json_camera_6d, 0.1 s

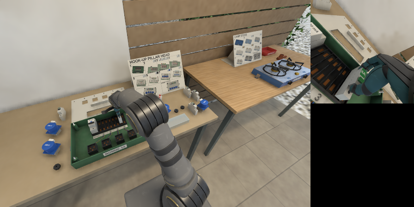R -227 51 792, 1 72 70, -42 -63 65, 39, tips 13 10 105, 18 62 105, 3 63 105. Base. Camera 679, 0 -71 -70
{"arm": {"position": [-0.227, 0.051, 0.792], "rotation": [-0.908, 0.296, -0.297, -0.420, -0.632, 0.651], "gripper": 0.039, "thumb": [0.013, 0.010, 0.105], "index": [0.018, 0.062, 0.105], "middle": [0.003, 0.063, 0.105]}, "base": [0.000, 0.000, 0.000]}

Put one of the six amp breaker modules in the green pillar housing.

{"arm": {"position": [-0.227, 0.055, 0.795], "rotation": [-0.911, 0.286, -0.296, -0.412, -0.637, 0.651], "gripper": 0.025, "thumb": [0.016, 0.034, 0.100], "index": [0.018, 0.045, 0.101], "middle": [0.003, 0.055, 0.103]}, "base": [0.000, 0.000, 0.000]}
